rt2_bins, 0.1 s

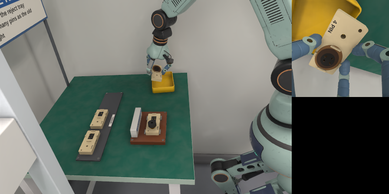R 425 -238 884, 24 -13 -96, 97 12 22, 41, tips 0 -38 147, 16 18 143, -16 18 143. Base. Camera 309 647 1376, 15 -80 -58, -99 -11 -10

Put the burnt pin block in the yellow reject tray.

0 123 126 121 136 142 128 207 128 128 128 128 128 128 128 128 128 128 128 128
